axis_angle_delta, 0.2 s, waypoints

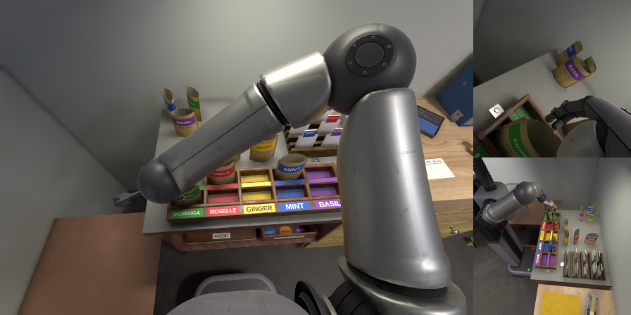R 359 111 110, -9 0 -100, 100 3 -9, 51, tips 12 7 105, 20 70 106, 5 71 105, -8 34 54. Base. Head -4 57. Camera 121 -6 589, 54 -4 -84, -7 -100 0

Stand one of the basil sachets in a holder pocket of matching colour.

position: 0.0 0.0 0.2; rotation: -0.08 0.03 -1.00 0.1; gripper: 5.1; thumb: 0.0 0.0 -0.1; index: 0.0 0.0 0.0; middle: 0.0 0.0 0.0; ring: 0.0 0.0 0.1
base: 0.0 0.0 0.0
